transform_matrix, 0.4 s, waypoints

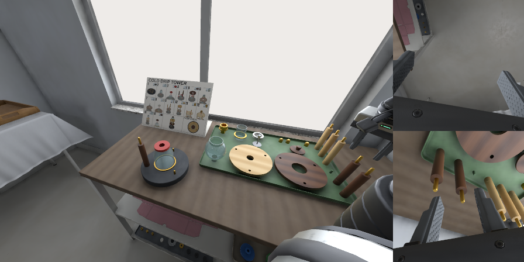R 115 -625 194, -2 -26 -97, 100 -7 0, 42. L 307 274 471, 0 -1 -100, -34 94 -1, 110. Base. Head -31 35. Camera 116 -45 466, 71 -42 -57, -51 -86 0
right matrix: 0.068 0.997 -0.020 0.115 0.964 -0.071 -0.258 -0.625 -0.258 -0.001 -0.966 0.194; gripper: 0.042
left matrix: -0.941 -0.339 0.002 0.307 -0.339 0.941 -0.007 0.274 0.000 -0.007 -1.000 0.471; gripper: 0.110
base: 0.000 0.000 0.000
head: -0.536 0.603

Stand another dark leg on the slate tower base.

right matrix: 0.068 0.997 -0.020 0.114 0.963 -0.071 -0.259 -0.660 -0.259 -0.002 -0.966 0.131
